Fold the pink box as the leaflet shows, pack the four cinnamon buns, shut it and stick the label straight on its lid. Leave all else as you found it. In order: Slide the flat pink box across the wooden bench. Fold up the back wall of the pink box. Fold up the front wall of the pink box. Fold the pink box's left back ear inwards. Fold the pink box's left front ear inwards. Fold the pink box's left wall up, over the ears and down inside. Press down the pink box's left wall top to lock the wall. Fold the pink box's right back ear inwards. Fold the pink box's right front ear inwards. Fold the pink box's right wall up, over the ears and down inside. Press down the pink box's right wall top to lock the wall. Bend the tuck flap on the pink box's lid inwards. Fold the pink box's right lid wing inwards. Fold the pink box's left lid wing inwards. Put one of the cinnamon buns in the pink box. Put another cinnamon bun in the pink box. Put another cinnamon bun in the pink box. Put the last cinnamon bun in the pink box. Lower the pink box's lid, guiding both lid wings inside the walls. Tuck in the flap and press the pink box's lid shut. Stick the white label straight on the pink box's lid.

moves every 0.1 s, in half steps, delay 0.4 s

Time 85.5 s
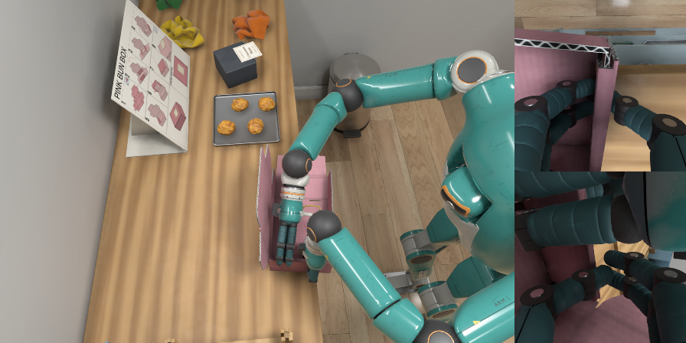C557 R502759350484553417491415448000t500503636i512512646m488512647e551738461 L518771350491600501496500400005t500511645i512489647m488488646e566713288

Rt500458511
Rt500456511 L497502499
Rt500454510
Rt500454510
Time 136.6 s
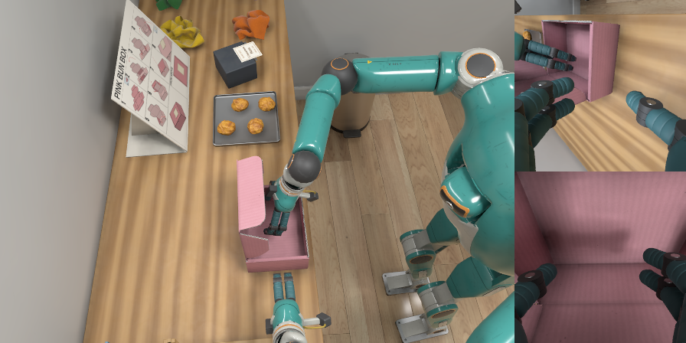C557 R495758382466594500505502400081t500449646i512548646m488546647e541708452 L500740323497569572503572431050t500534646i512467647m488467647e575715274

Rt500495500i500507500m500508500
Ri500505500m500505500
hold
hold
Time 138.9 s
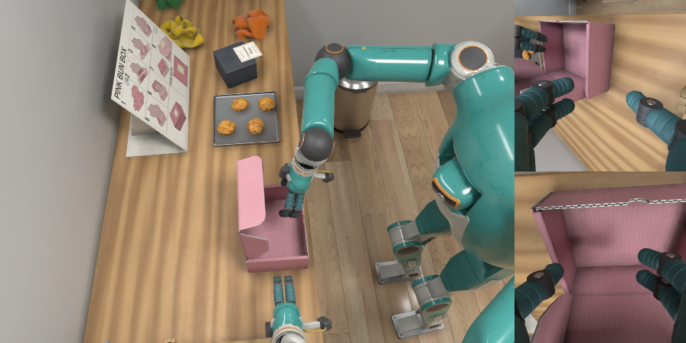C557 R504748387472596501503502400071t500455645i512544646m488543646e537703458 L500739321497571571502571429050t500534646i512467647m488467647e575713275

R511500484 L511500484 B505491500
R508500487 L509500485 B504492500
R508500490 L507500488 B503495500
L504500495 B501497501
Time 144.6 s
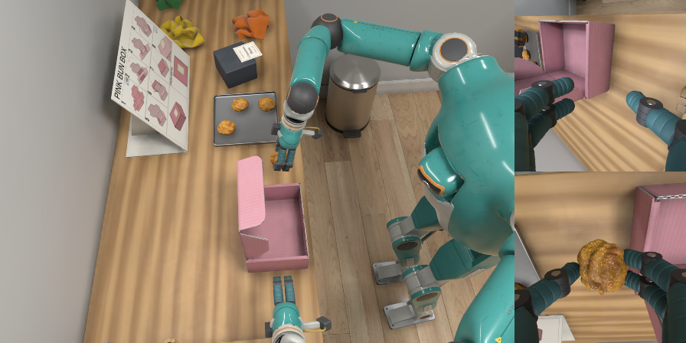C557 R502748415476597498503499400037t500473645i512527647m488527646e536705487 L499739321497571571503571429050t500534646i512467647m488467647e574714278

R480524403493498504500
R474540426495500503500
R468554447
R467560467
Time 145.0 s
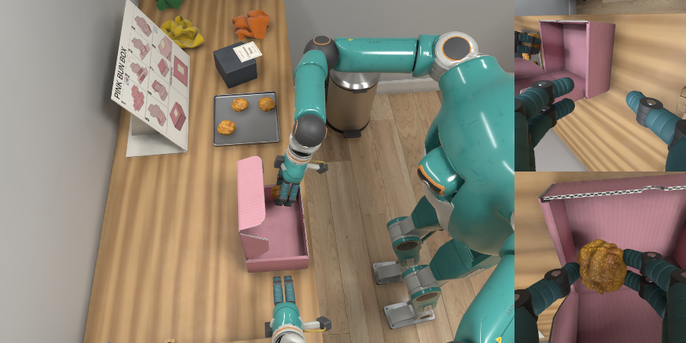C557 R501749388472596491504492400037t500473645i512527647m488527646e531706466 L499739321497571571503571429050t500534646i512467647m488467647e575713278

R470560479
R477554486
R485544491
R490534495
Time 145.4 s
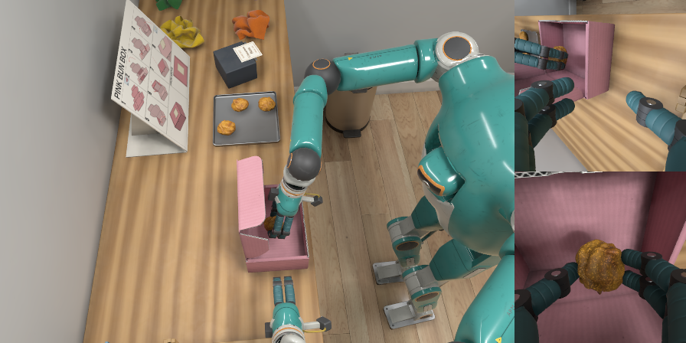C557 R496757371471595488504489401037t500473645i512527647m488527646e531711450 L499739321497571571503571429050t500534646i512467647m488467647e575714278

R493522497
R497510499498500501500
hold
R500500500
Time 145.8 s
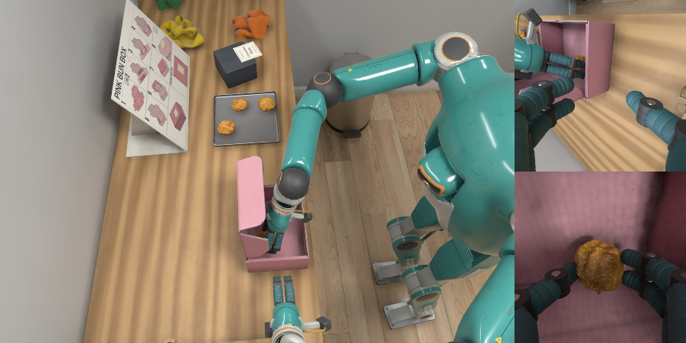C557 R491767368471595488504489401037t500473645i512527647m488527646e532716446 L499739321497571571503571429050t500534646i512467647m488467647e575714278

hold
hold
Rt500499500i500501500m500501500
Rt500494500i500506500m500506500
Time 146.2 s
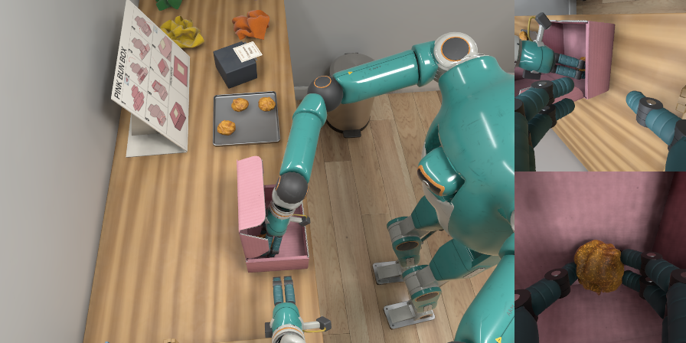C557 R489771367470595487505488401037t500473645i512527647m488527646e532718445 L499739321497571571503571429050t500534646i512467647m488467647e575713278

Rt500491500i500509500m500508500
Rt500491500m500507500
Rt500495500
hold
hold
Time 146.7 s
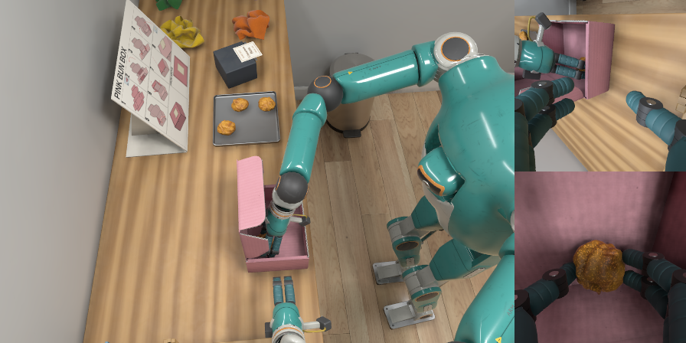C557 R489771367470594487505488401044t500469645i512530647m488530646e532718445 L499739321497571571503571429050t500534646i512467647m488467647e575714278

R500498500t500499500i500501500m500502500
R505484504
R512466507i500501500
R526444514e491468523
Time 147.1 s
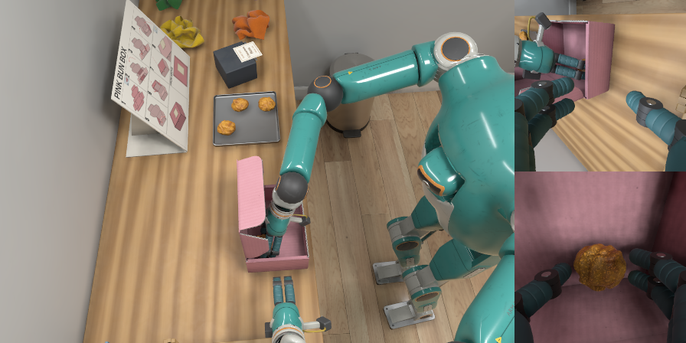C557 R489771367470594487505488401055t500463645i512536647m488535646e532718445 L499739321497571571503571429050t500534646i512467647m488467647e575714278

R538430525t500496500i500504500m500504500
R543430544502500499500t500493500i500508500m500507500
R540440562505500497500t500493500
R531460585508500495500
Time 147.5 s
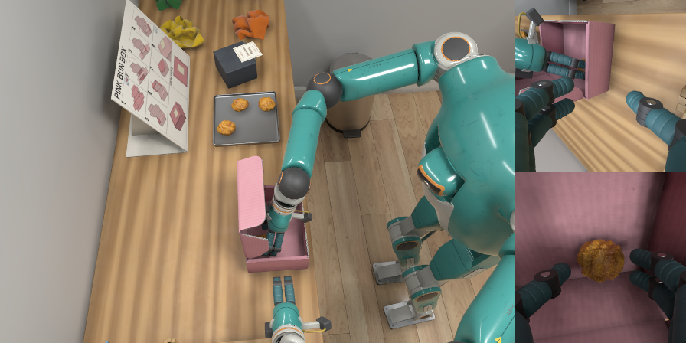C557 R491766368470594487505488401057t500462645i512536647m488537646e532717447 L499739321497571571503571430050t500534646i512467647m488467647e575714278

R521476603507500493500
R511488617509502492500
R504494624511502491500
R494498623510500489500e524486592
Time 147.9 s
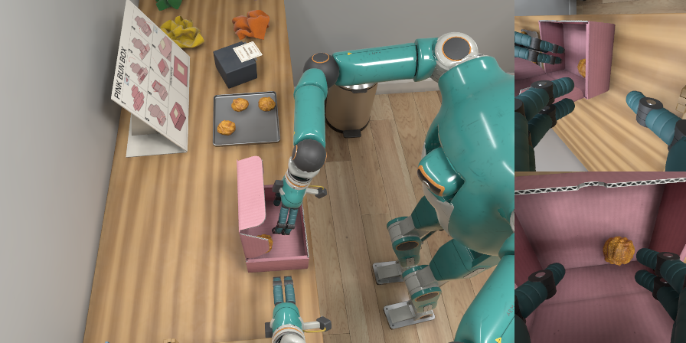C557 R500752379471595489505490401070t500456645i512543647m488543646e530709457 L499739321497571571502571430050t500534646i512467647m488467647e574714278

R485502620510500489500e529486586
R464506614507500488500e530490571
R446510609504502488500
R433516603504502488500
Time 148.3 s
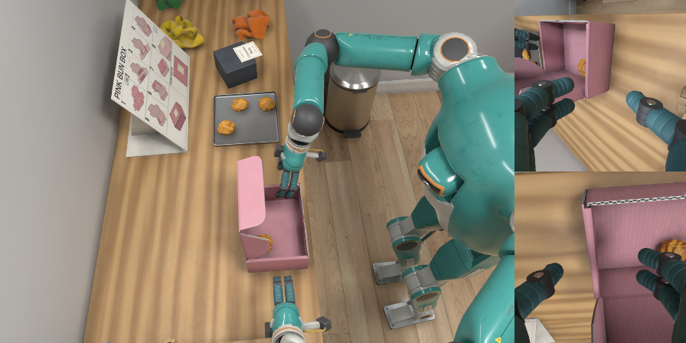C557 R502750404476597495504496400072t500455645i512544647m488543646e533707476 L499739321497571571503571430050t500534646i512467647m488467647e574714278

R425516601502500489500
R422516600501500487500
R419516600501500487500
R421516599501500490500
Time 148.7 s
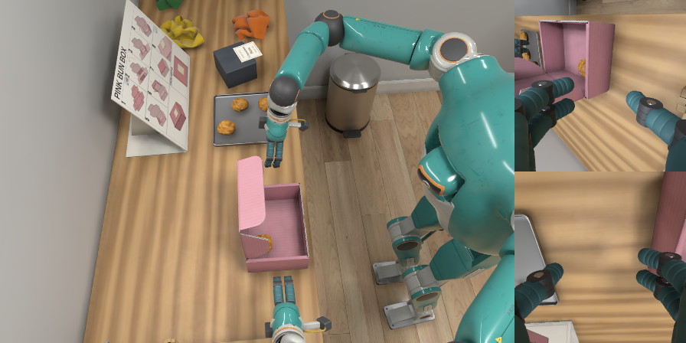C557 R494752429484599499503500400072t500455645i512544647m488543646e539705493 L499739321497571571503571429050t500534646i512467647m488467647e575714278

R423516595501500490500
R438512578502500492500
R457508552503500493500
R477504524
